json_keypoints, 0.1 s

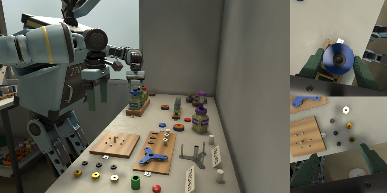R 388 -392 266, -1 1 -100, 0 -100 -1, 80. L 344 197 153, 8 -41 -91, -98 -20 1, 57. Base. Camera 706 -1026 494, -23 93 -28, 97 24 0
{"right": {"points": [388.9, -393.0, 385.7, 388.1, -341.9, 266.2, 388.1, -441.9, 265.3]}, "left": {"points": [335.2, 246.8, 262.2, 306.7, 189.7, 153.5, 382.0, 205.1, 152.9]}, "base": [0.0, 0.0, 0.000]}

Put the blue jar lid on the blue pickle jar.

{"right": {"points": [388.8, -392.9, 385.8, 388.0, -341.8, 266.3, 387.9, -441.8, 265.3]}, "left": {"points": [334.1, 251.2, 261.1, 310.5, 195.0, 152.5, 376.0, 208.4, 151.9]}, "base": [0.2, 0.1, 0.000]}
